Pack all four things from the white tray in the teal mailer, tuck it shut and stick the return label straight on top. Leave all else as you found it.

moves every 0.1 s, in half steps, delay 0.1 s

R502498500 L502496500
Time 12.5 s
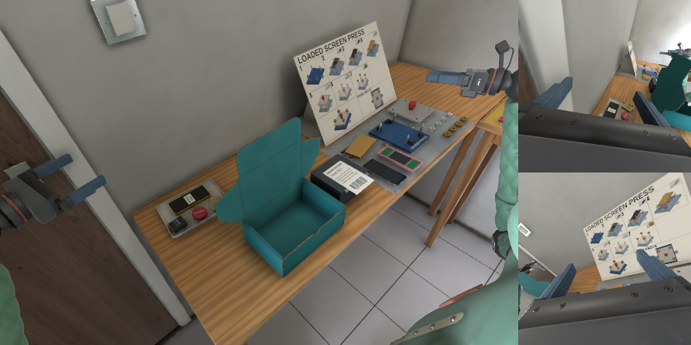C543 R616598446417507555554532578110e686710373 L399595366554510584583510445110e406672232

B496502499
R501498498 B485508496
L503496493 B471516492
B460522489
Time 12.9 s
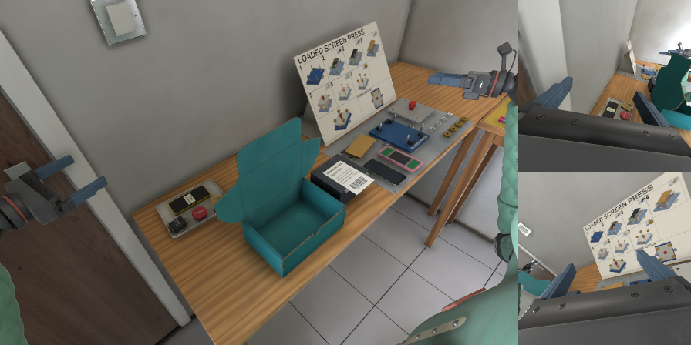C543 R619599440417507556555532577110e688710365 L401595362555510583582510444110e406672227

B453526487
B451527486
B455525487
B464520490
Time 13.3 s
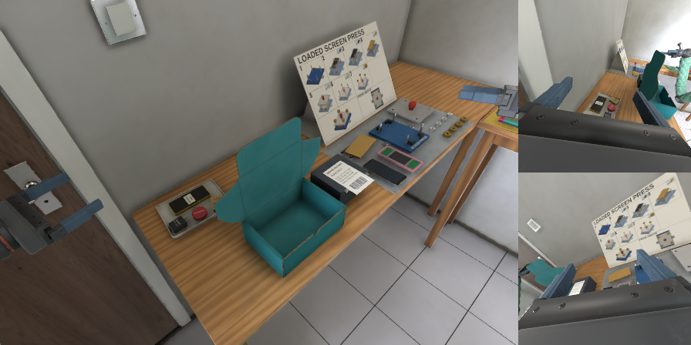C543 R627598412420507560558531575110e693710339 L406595344558509581580511441110e406672212

B475514493
B489506497
hold
hold
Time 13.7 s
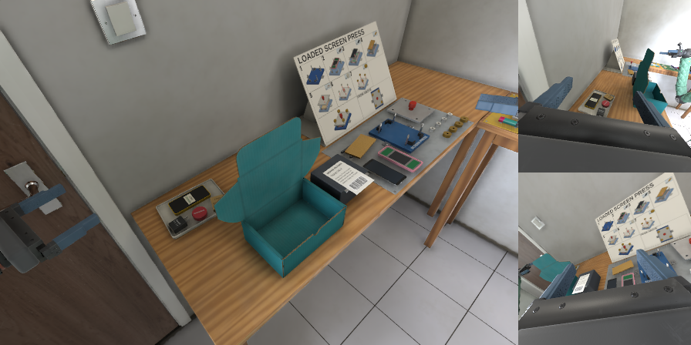C543 R629599408420507560559532574110e694710330 L407596342559510580580510440110e406672207

hold
hold
hold
hold
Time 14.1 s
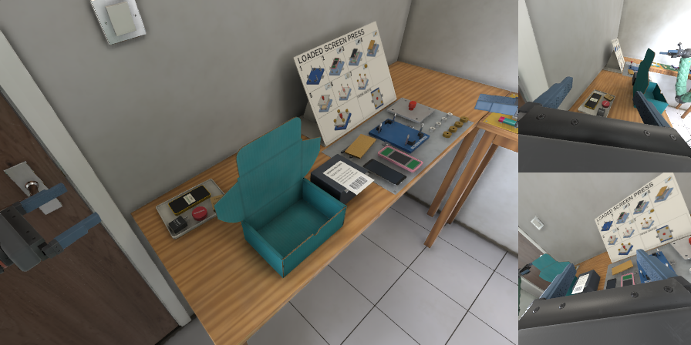C543 R629598407420507560559532574110e694710330 L407595341559510580579510440110e406672207

hold
hold
hold
R500498498 L503496497
R489496496501494496500 L510496489499498502500
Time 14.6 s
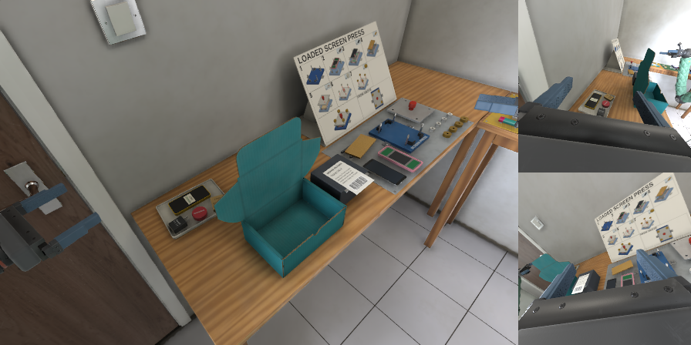C543 R629598408420507560559532574110e694710330 L407595341559510580579510440110e406672207

R474492494502488491500 L516496480495496505500
R457488492505482487500 L522494470494496508500
R444484488506476482500 L527492465492496510500
R434484489505472478500 L527494465490496511500
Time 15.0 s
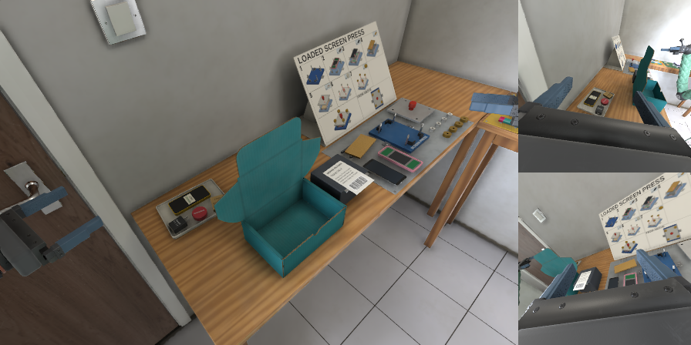C543 R622597407416512552554526580110e698703337 L411595337557515581581511442110e405668199

R431484487505470478500 L523494468490494511500
R431484485505470478500 L522494472492494508500
R433484487505470478500e513432565 L521496475492496508500
R433482487507468478500e508426568 L517496476492496510500
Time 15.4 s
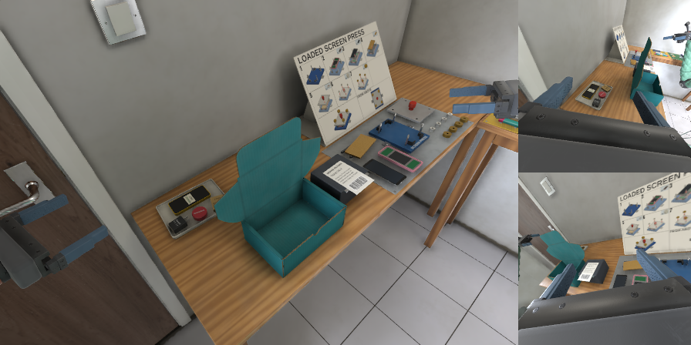C543 R607594404409525534538515591110e703689349 L415594331552524582582513444110e403662191

R435482486505470478500e501426567 L513496478492494510500
R435482486505470478500 L512496481492494510500
R435484486505470478500 L512498483492496508500
R435484486507470478500 L510498483490496509500
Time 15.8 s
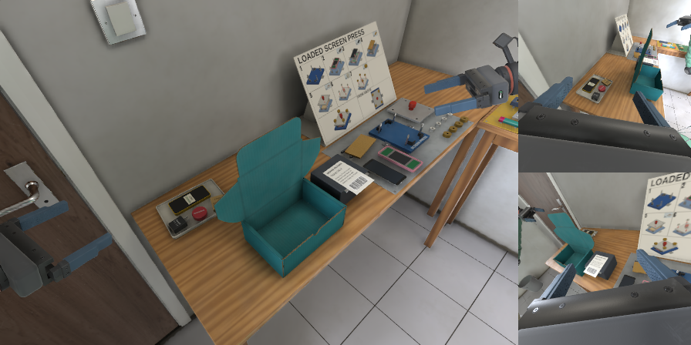C543 R591591402409540513517506598110e703673363 L418594326546533582583516447110e401655185

R435482486507470478500 L510498483490494511500
R437482486506470480500e443442571 L510498483492494510500
R436482488506470480500e428450570 L510498483492494508500
R436484488505470478500e419452568 L510496483492496508500
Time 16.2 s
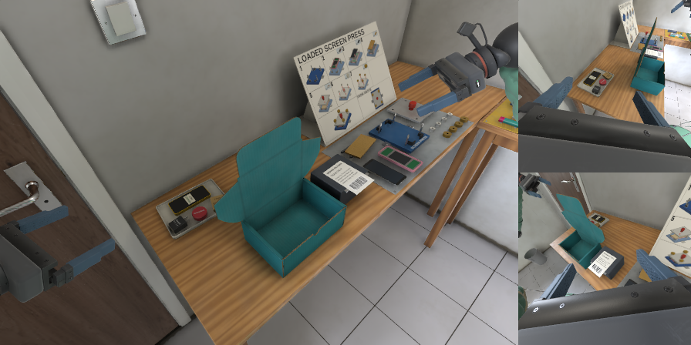C543 R579588399415552498498501600110e693659377 L420594324541541582584518449110e400648179

R438482488507470478500 L510494483492496510500
R438484488507470478500 L510496483492494510500
R440484487506470480500 L512498483492494510500
R442482489506472480500e433436546 L512496481492494510500
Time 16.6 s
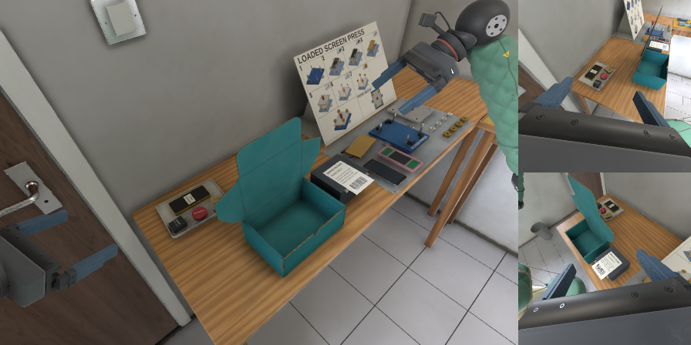C543 R565586397427566483476499597110e676648390 L422594321535548580585520451110e399641175

R444482490506474480500e462414540 L510496481490494511500
R459486493504478483500e480418529 L512496481490494509500
R474490494504484489500e472456519 L512496483492496508500
R487494497e476484510 L511496485494496508500
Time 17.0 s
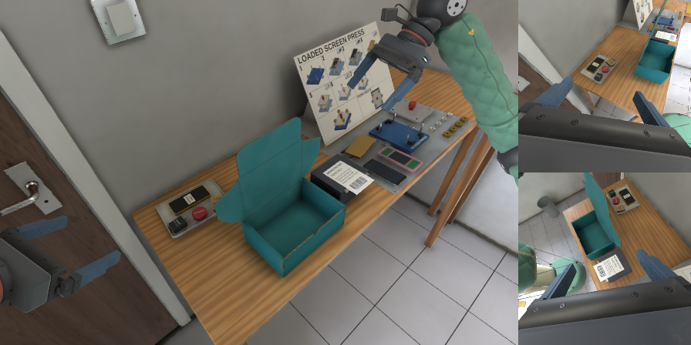C543 R554583396441576473458500591110e669633397 L424594317527557578585523453110e398633171

L509496488494496508500
R504498501
R504496499500500500500
hold
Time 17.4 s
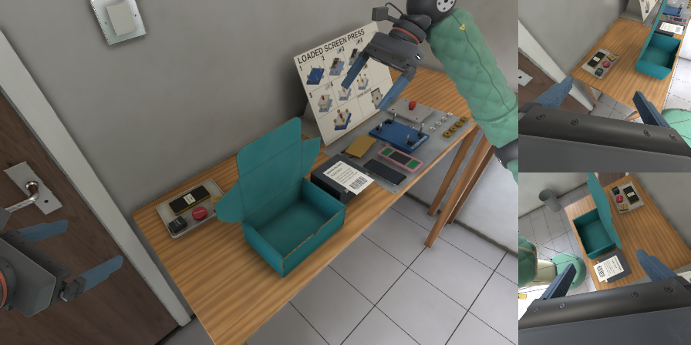C543 R553583396442577473457500590110e668633397 L425594316524560577585525454110e398630169

hold
hold
hold
R506496499 L505496497
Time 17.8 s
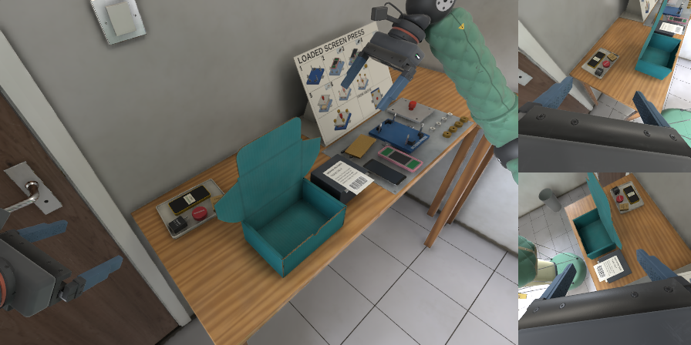C543 R553583396442577472457500590110e668633397 L424594316524560577585524454110e398630169

R508496498 L507494496
R508496498
hold
hold
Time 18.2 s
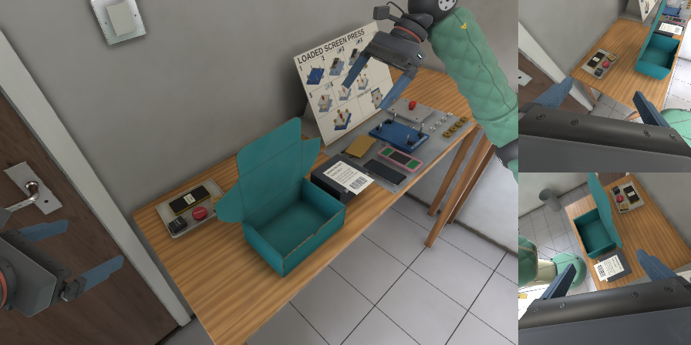C543 R553582395442577472457500590110e669633397 L425593316524560577585524454110e398630169

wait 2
L502496500500500502500
L500494502503500503500
L499492504505500503500
L497492507505500505500
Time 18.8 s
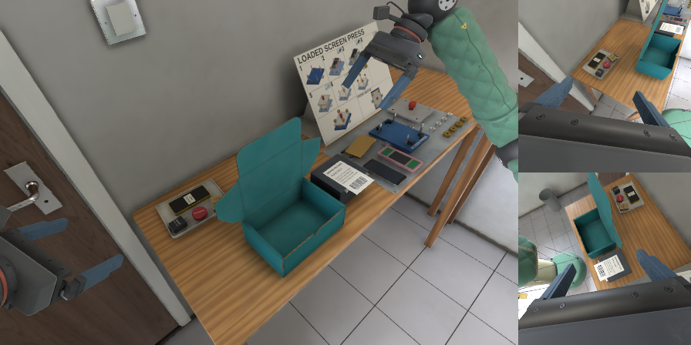C543 R553582395442577472457500590110e669633397 L425593316523559578585526454110e398630170

L494490510506500509500
L493488514509500510500e495504515
L491488516511502510500e496504517
L488484519511500512500e495506515
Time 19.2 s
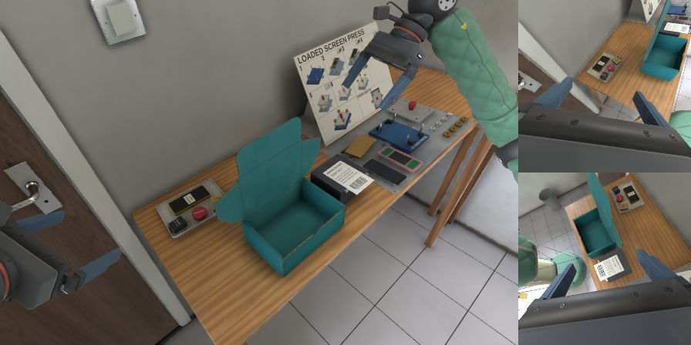C543 R553582395442577472457500590110e669633397 L422591320520555581582535456110e397630171

L487482522514500515500e495506524
L487478524514500517500e494506520
L487478526515502519500e493508524
L486474528517500521500e494506526
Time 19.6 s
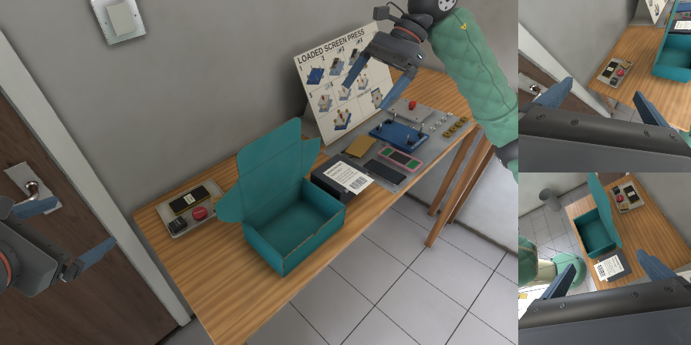C543 R553582395442577472457500590110e669632397 L419588325514550586578548459110e396629174

L484474530520500522500e495508522
L483468531520500524500e494506526
L483464531518502527500e493504530
L485464532519502530500e493506530
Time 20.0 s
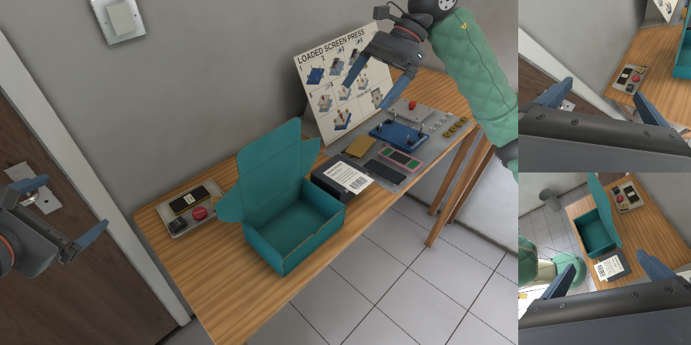C543 R553582395442577472457500590110e669633397 L415582332507539592568566466110e395629177

L485460534522500532500e493504530
L487458534522500534500e493504530
L487452534523500536500e492502535
L491448533524500540500e492500537
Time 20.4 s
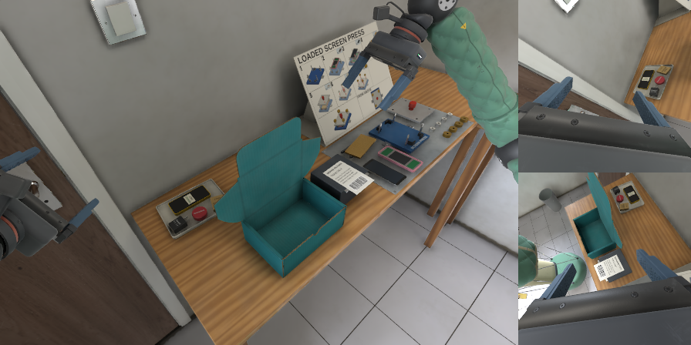C543 R553582395442577472457500590110e669632397 L412574339500526597549584478110e394628182

L493446532524500542500e492498537
L497444531524502542500e493496532
L499442531525500546500e493494532
L503440530525500547500e493496539
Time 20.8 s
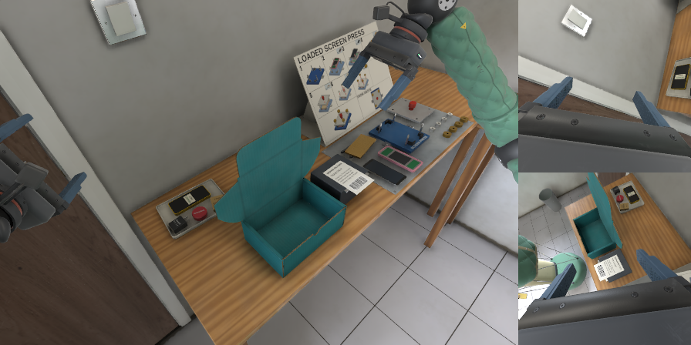C543 R553582395442577472457500590110e669632397 L410561347495505600516599496110e393625187

L509440529524500550500e492492537
L515438529524500552500e492486537
L520434526525498554500e492484537
L526436523525498556500e493488539
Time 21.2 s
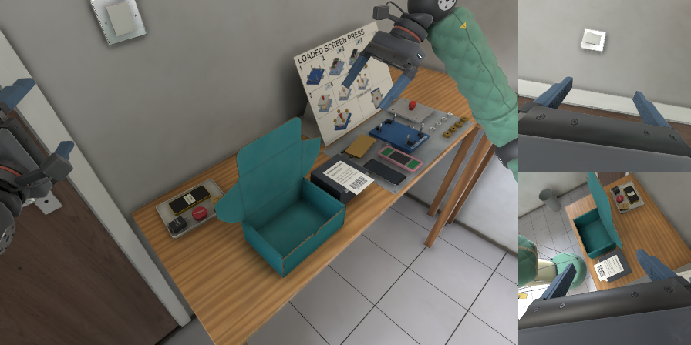C543 R553583395442577472457500590110e669632397 L413549353496486599477597513110e391622193

L529438520526498558500e494482536
L537438518524498560500e494480536
L543440517524498560500e495478538
L549444517525498562500e495476538
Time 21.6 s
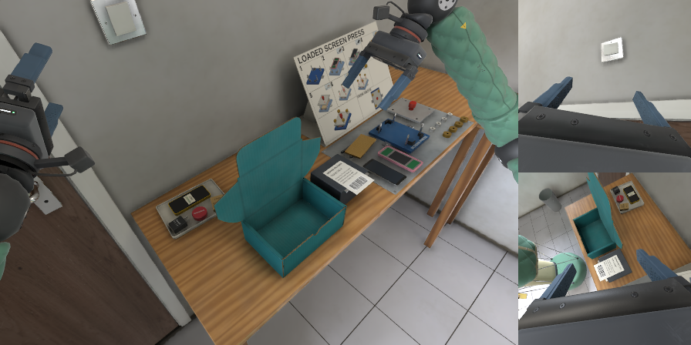C543 R553582395442577472457500590110e669632397 L420537357505468595439574528110e390617199

L555446516525498564500e494474536
Re496504501 L558452511525498564500e498470533
L562458510524498566500
L565460507524498568500
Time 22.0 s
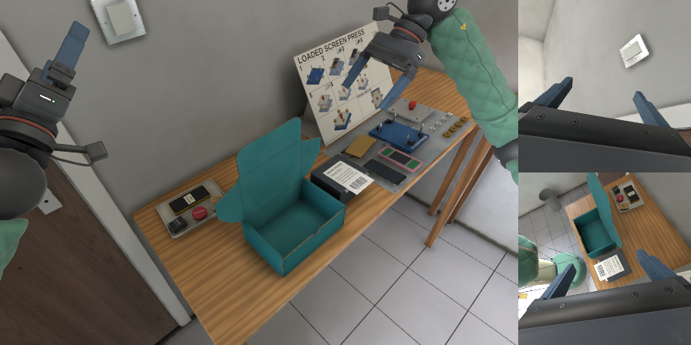C543 R553582395442577472457500590110e669632397 L432527360521458588412532536110e389609204

L569472506524498568500
L572480508526498568500
L572486508526498568500
L571494506524498568500
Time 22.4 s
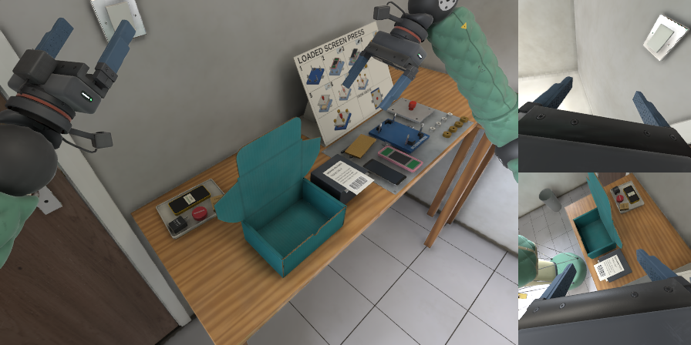C543 R553582395442577472457500590110e669632397 L445525362539457582408486536110e389602209

L566498503522500569500
L564506504523500571500
L561514504522502569500
L559522505522502569500
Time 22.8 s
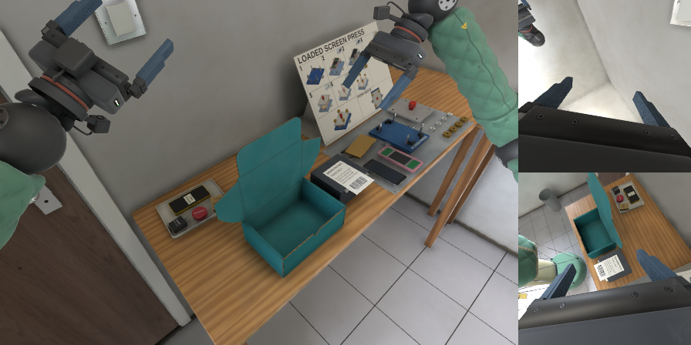C543 R554582395442577472457500590110e669632397 L458526363558468575428438529110e390592211

L550528505520502569500
L544534502520502569500e506458517
L535538500520504567500e508456515
L529540501517506566500e508456515
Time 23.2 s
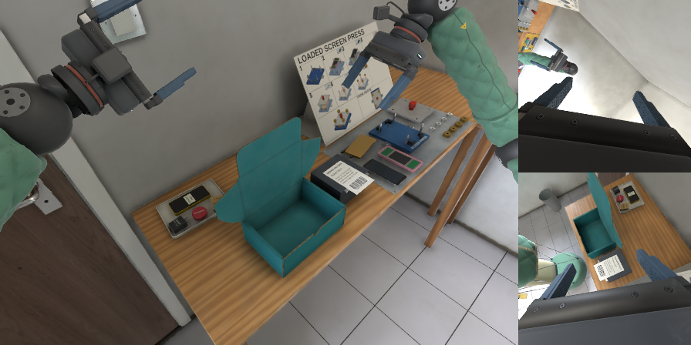C543 R553582395442577472457500590110e669632397 L467534364570489571467407518110e391583213

L519542502515506566500e509454514
L511544502513506565500e509458512
L502546500513506563500e510458508
L496544499510506561500e512454507
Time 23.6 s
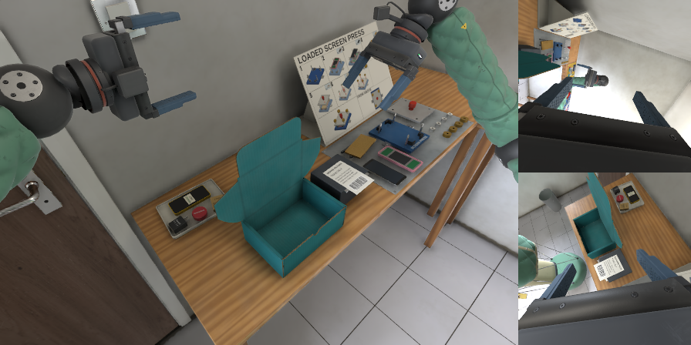C543 R553582396442577472457500590110e669632397 L469544365572515568514401508110e393574213

L487542497510508559500e512458507
L481540496507508556500e512460507
L472540496505508556500e512462506
L468536495504506554500e512462506
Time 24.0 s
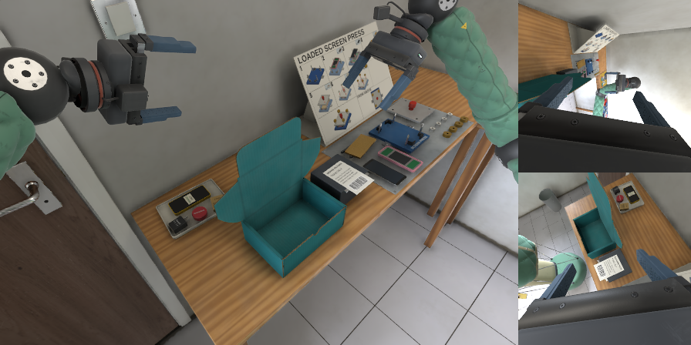C543 R553582396442577472457500590110e669632397 L465553365564540565552415500110e396565212

L463532492504506552500e513462503
L461526491501508549500e511468504
L457524490498508546500e513466503
L456522488498506544500e513468503
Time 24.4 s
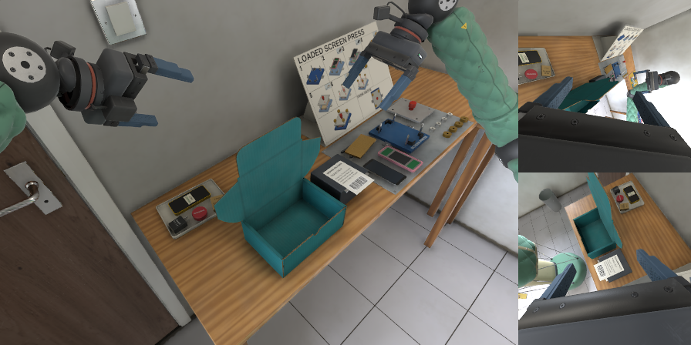C543 R553582396442577472457500590110e669632397 L455560363548561562581441495110e398558210

L454518486497504542500e513470501
L453514484497504540500e511472504
L453510484496504538500e511472504
L455508484496504534500e511474504
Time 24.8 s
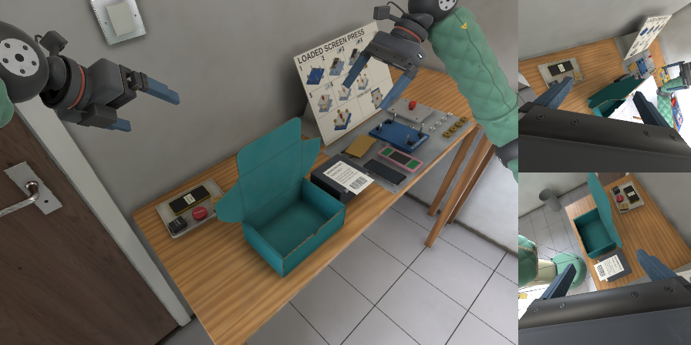C543 R553582395442577472457500590110e669632397 L445564360531574560594466493110e400552207

L458504485495504530500e512476506
L460502485494504528500e510478506
L464500486494502526500e510480506
L468500485495502524500e508484506
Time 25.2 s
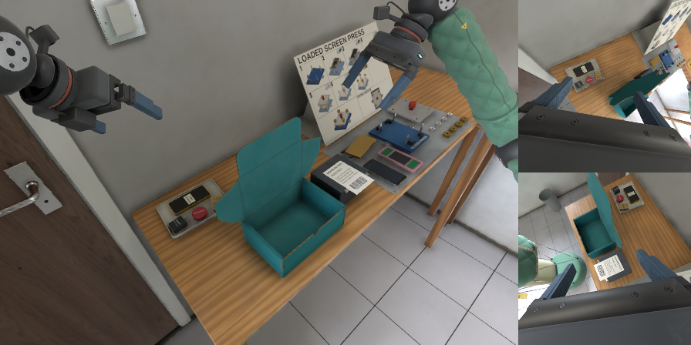C543 R553582395442577472457500590110e669632397 L436565357517581556598485492110e403548205

L470498486494502520500e508486506
L474496487496502517500e506486507
L477496489495502515500e506488507
L481496490497500513500e504490507
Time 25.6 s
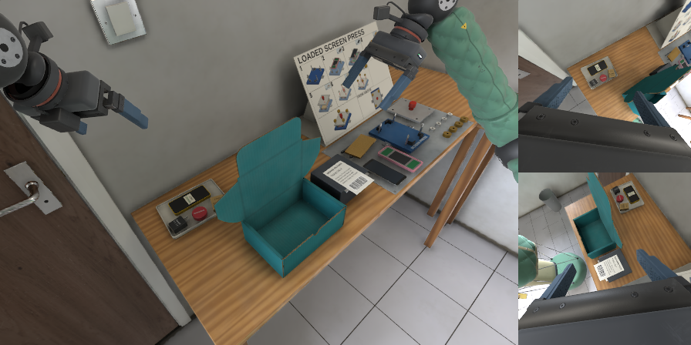C543 R553582395442577472457500590110e669632397 L431565355509584554599495490110e404545204

L488496491498500509500e504492509
L492496492
L495498495499500504500
L498498499499500502500
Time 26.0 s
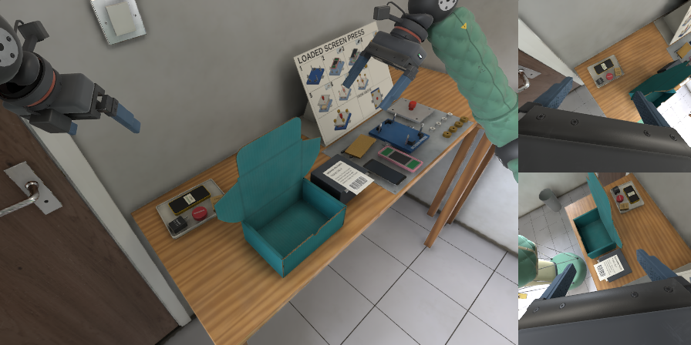C543 R554582395442577472457500590110e669632397 L428565354505585553600500490110e404544203

hold
hold
L503496497
hold
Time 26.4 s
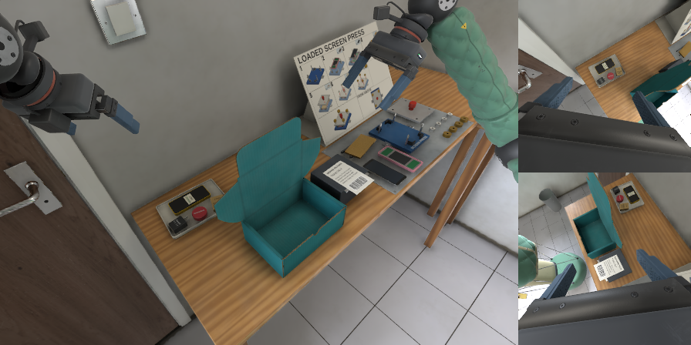C543 R553582396442577472457500590110e669632397 L428565354505585552600500490110e405544203

hold
hold
L500498498
hold
hold
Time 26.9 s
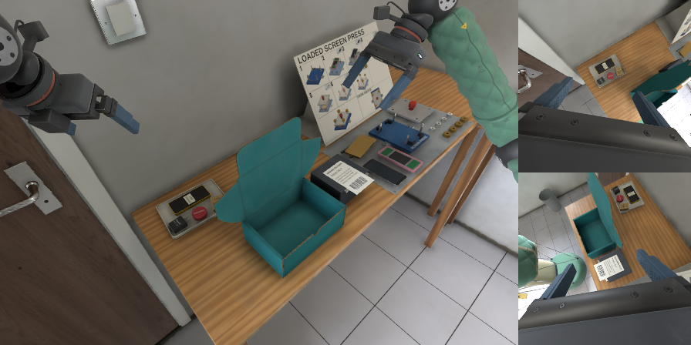C543 R553582396442577472457500590110e669632397 L428565354505585552600500490110e404544203

hold
Re502498500
Re524478497
Re542456494
Re550448493
